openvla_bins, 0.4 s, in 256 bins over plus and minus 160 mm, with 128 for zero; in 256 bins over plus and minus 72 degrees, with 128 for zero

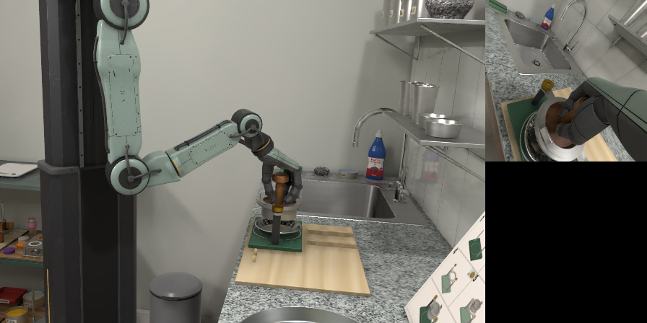R 107 105 1508, -2 97 23, 88 -9 46, 16, tips 18 36 148, 28 71 149, 4 72 149, -16 67 146. Base. Camera 1466, 5 -97 -22

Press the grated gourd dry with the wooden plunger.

128 131 129 128 128 128 3 128 132 127 128 126 127 128 128 128 128 128 128 128 128 128
